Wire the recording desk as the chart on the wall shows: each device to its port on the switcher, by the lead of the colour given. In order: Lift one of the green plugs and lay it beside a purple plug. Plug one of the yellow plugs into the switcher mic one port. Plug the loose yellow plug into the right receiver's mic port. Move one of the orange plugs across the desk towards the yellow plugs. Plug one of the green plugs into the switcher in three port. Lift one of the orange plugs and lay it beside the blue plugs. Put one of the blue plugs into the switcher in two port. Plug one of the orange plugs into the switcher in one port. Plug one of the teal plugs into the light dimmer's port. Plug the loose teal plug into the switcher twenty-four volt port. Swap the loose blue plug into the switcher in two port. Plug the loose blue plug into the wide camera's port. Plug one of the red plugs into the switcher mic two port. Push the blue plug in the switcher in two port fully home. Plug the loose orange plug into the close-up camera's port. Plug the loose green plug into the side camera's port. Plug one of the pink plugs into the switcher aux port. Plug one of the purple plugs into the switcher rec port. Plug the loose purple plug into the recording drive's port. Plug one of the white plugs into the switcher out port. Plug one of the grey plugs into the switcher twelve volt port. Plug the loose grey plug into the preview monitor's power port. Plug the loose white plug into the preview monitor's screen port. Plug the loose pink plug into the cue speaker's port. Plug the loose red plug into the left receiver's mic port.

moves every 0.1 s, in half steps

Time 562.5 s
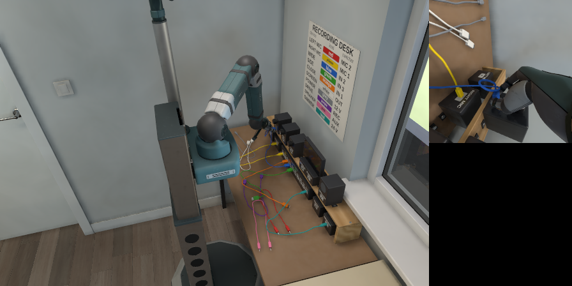C537 R558771630571567520474500596004t519536623i517564626m507545563e520648573

R510504502488486481500
R514504503487482475500
R518504502487482475500
R520504503485482474500
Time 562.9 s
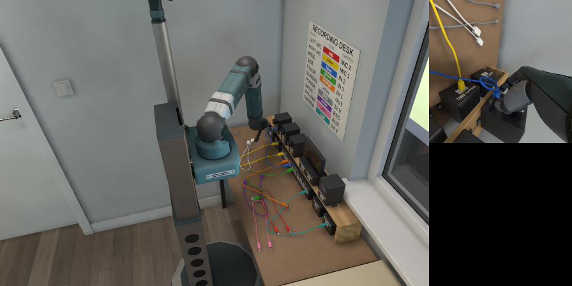C537 R559771630579557523464513592004t521536623i517564626m507545563e520649573

R522504503487484476500
R522502503491490484500
R520502503497498495500
R516502504506508510500
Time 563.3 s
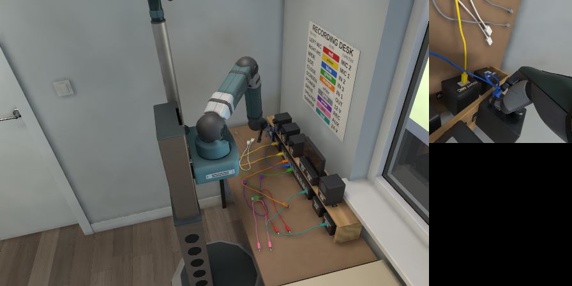C537 R559771630582550526458523588003t523537623i517565626m507545563e520649574

R508500502514516520500
R503500503515520526500
R499500504515520526500
R500500502515518524500
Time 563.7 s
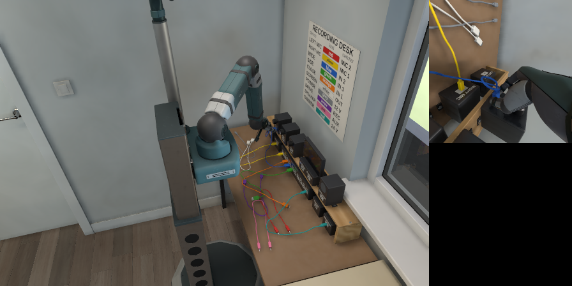C537 R559771630576561521467508594004t521536623i517564626m507545563e520648573

R502500502512516521500
R502500502507510514500
hold
Ri504469486
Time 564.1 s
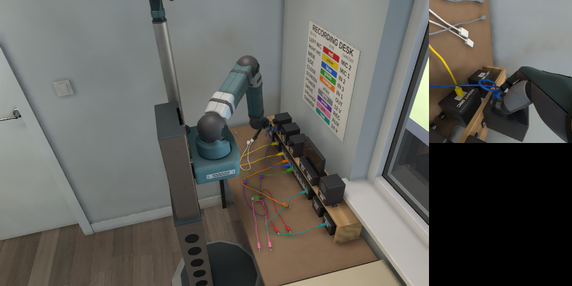C537 R559771630571568519474499597004t519536623i517564626m507545563e520648573

hold
hold
R502502500
Rt500522491i505472489
Rt498510496i502484494m500500503
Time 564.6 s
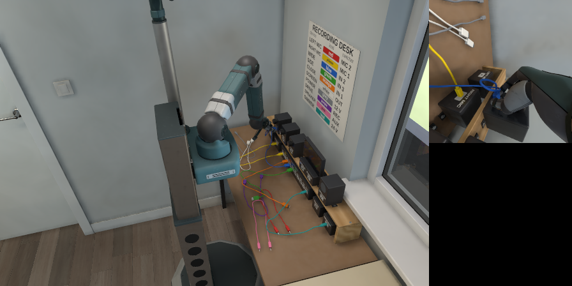C537 R559771630571567519474499597004t518536623i515564626m507545563e520648573

Rt497496500i501498499m500497507
Rt497492501i500503500m500497508
Rt497492501i500504500m499499507
R500500500t498493501m499501505
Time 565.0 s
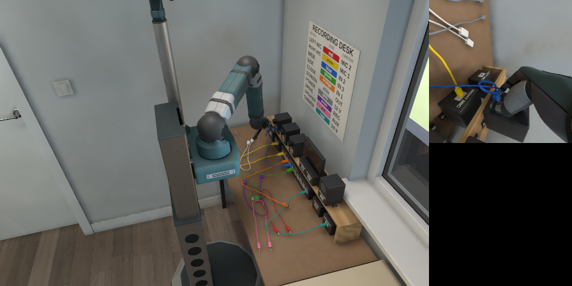C537 R559771630571567519474499597009t516530624i515565625m507542570e520648573

Rt499498500i500501500
hold
R496494499t500501500i500499500
R491484496
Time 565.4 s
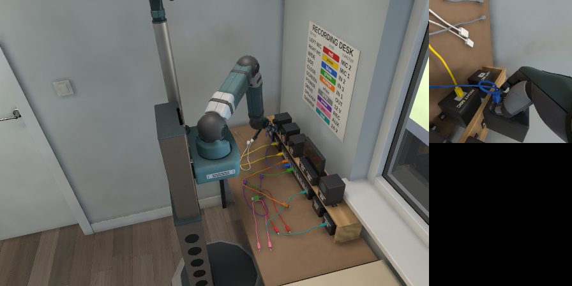C537 R558771630571568520474499597014t515526624i515568626m506543574e520647573

R482474490500498500500
R471468483500496500500
R464468477500496500500
R463468475500496500500
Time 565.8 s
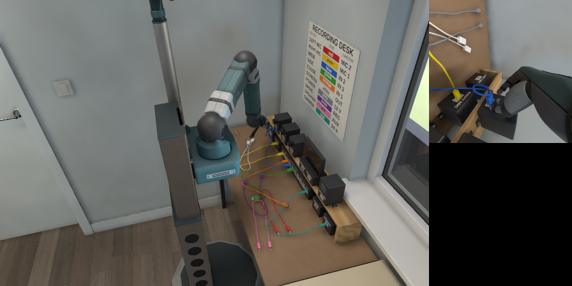C537 R553765627571568521472499596014t515526625i515567626m506543574e517641571

R472476479500496500500
R486488489
hold
hold
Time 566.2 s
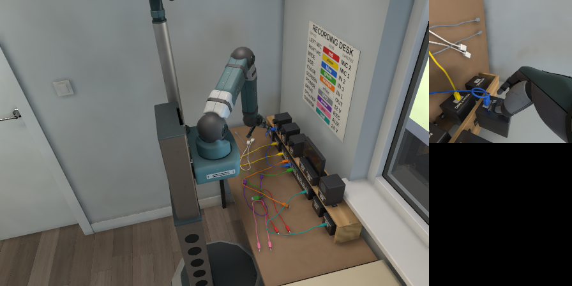C537 R549762624570568522470499595014t515526625i515567626m506543574e515637571

hold
hold
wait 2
R506500485490504506500t500504499i500497499
R509498469483506512500t501508498i501493498m500500498
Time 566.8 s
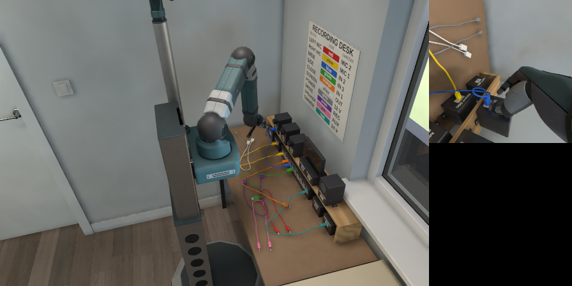C537 R549762623569569520471501596013t515527624i515567625m506543574e516636570

R511498460476508517500t500503500i500498500m501500500
R513498454473510518500t500504499i500496499m500500499
R515498452473512520500t501507498i501493498m500500497
R516498448473512520500t500497501i499502501m500500501
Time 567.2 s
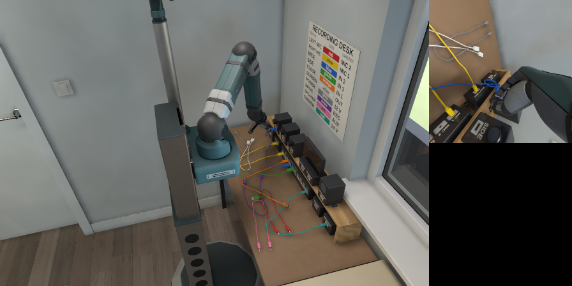C537 R551762614561580502477515596003t515534623i516560624m506543572e517629565

R515498444475514519500
R515498436477516519500
R516500424477520519500
R516498413481522518500t500499500
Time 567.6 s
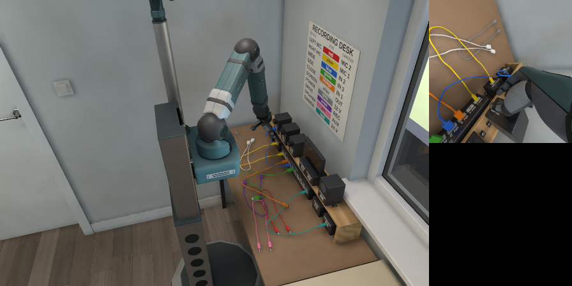C537 R554762599548586482485529594010t515529625i515565626m507543574e520624559

R514500405486524515500
R513498400491526512500
R511500398494528509500
R511500398496528507500
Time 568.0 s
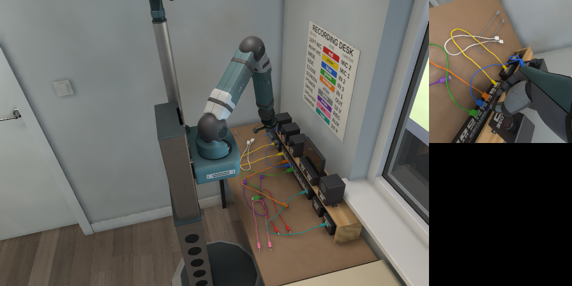C537 R555762579535588468499535594011t515529625i515565626m507543574e524620551

R511500398499530506500
R512500396499532506500
R512500396499534506500
R510500396499534506500
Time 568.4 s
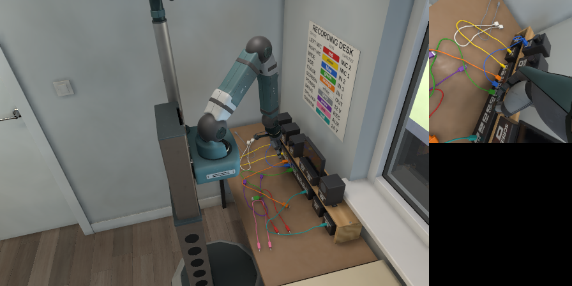C537 R556762557522589460519536591011t515528625i515565626m507543574e530617542

R511498398499534506500
R511500400499536506500
R510500402499536506500
R511500406499536506500
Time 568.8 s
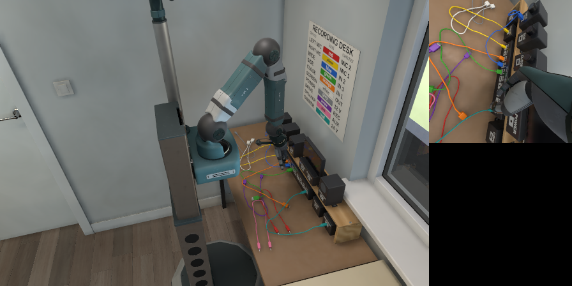C537 R557762537507590456540537583011t515528625i515565626m507543574e536616530

R509502410499534504500
R508506414502534500500
R505510415502534499500
R503516417503534495500
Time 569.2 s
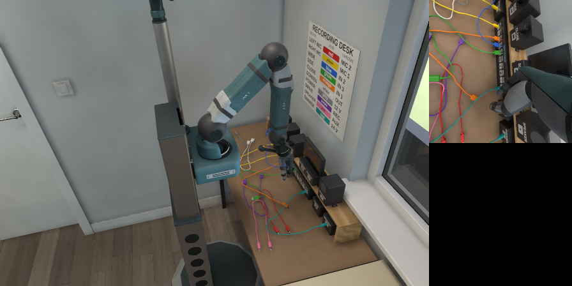C537 R558763520495590457560537571011t515528625i515565626m507543574e541616518

R500524420502532490500
R497530423503530486500
R494534429504530484500
R491540432503528480500
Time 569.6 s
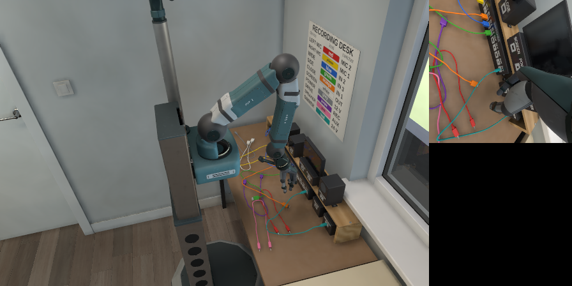C537 R557768507493592461576531558011t515528625i515565626m507543574e549624507

R489548434501526476500
R487552433500528473500
R486556435498528471500
R485558441498526471500
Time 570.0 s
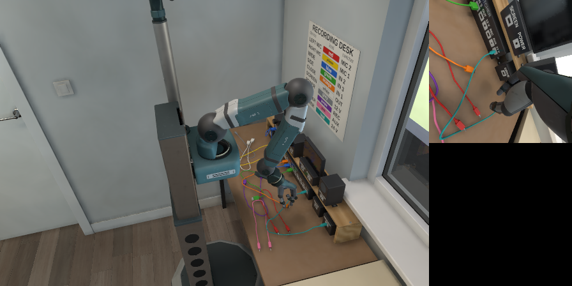C537 R555780492502593463591513539011t515528625i515565626m507543574e559643494

R487560452498522475500
R491560461496516481500
R495552476496508489500
R498538491
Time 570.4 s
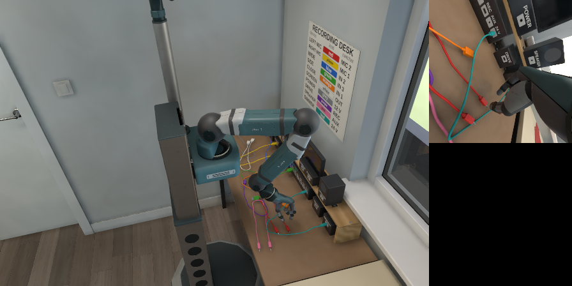C537 R553792484510592461596501527011t515528625i515565626m507543574e563665484

R499520498
R498508500500500498500
hold
R502500500500500500500
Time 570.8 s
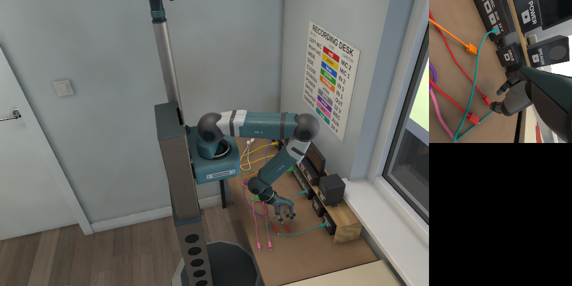C537 R553794484511591461596500527011t515528625i515565626m507543574e564668483

hold
hold
hold
R503516495500502500500t500502500i500498500
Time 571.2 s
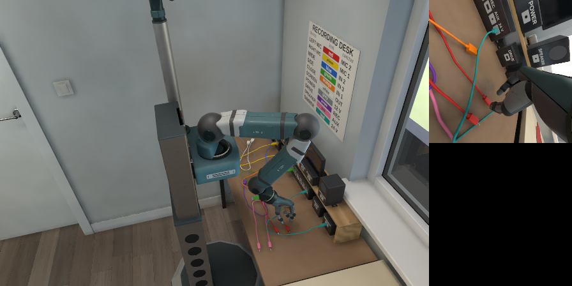C537 R553795484511591461596500527011t515528625i515565626m507543574e564668483

R509530490500504500500
R509534490
R505528495500502500500
R500524498
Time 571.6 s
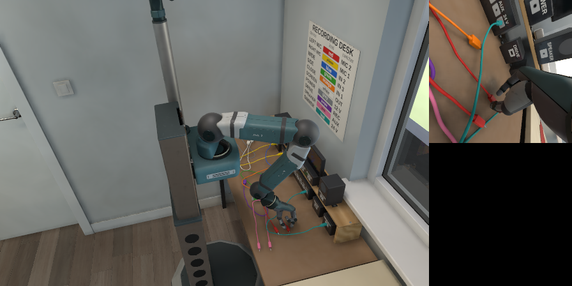C537 R555801482510591461597500525008t515530625i515563626m507543574e563673482

R500518500
R500510500
hold
Rt500505500i501494500
hold
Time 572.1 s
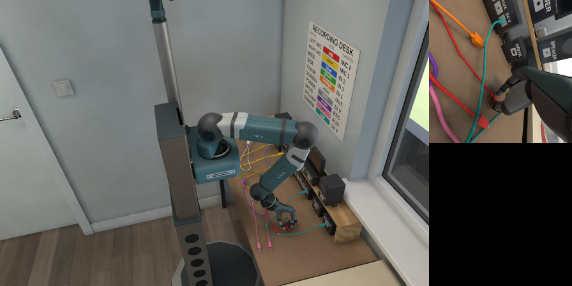C537 R555803482510591461597500525007t515531625i515563626m507543574e563676482

Rt500505500i501493500
Rt500505500i501491499
R498504500t500505500i501491499
Rt500502499i501493498
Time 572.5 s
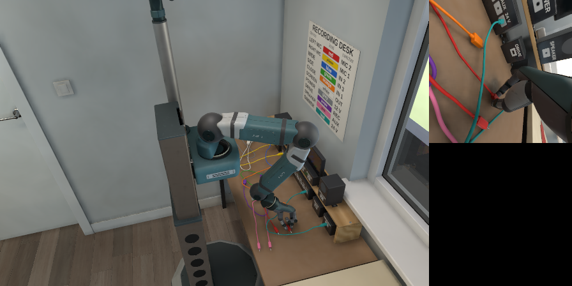C537 R555803482511591461597499525001t515536625i515560627m507543574e563676482

Rt501506498i502490497m500500498
Rm500500497
Rt501508498i502489497m500500497
Rm500500497
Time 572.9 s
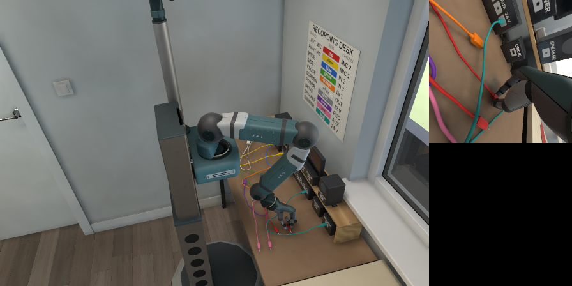C537 R555803482511591461597499525000t515536625i516559627m507543571e563676482

hold
Rm500500497
hold
R498506500496494501500
R498506501486486497500m500501498
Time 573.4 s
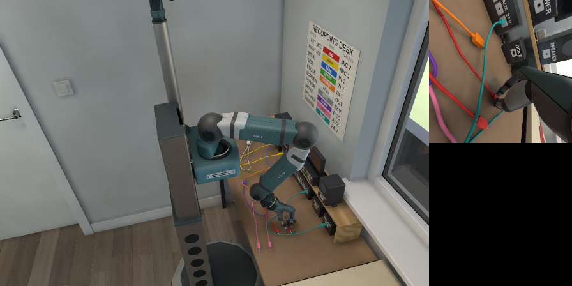C537 R555803482512590459596499528000t515536625i516558627m507543568e564676482

R497506503481478496500
R499508504477476493500
R499508504477476493500
R499508506476478490500
